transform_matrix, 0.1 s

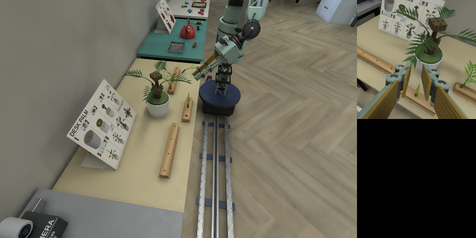R 252 885 1019, 70 31 -65, 40 -91 0, 25. Base. Camera 219 1779 1583, 10 -68 -72, -99 -17 2
matrix: 0.593 0.405 0.696 0.252 0.262 -0.915 0.308 0.885 0.761 0.000 -0.648 1.019; gripper: 0.025
base: 0.000 0.000 0.000

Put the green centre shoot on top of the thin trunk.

matrix: 0.620 0.240 0.747 0.225 0.156 -0.971 0.182 0.880 0.769 0.003 -0.639 0.971
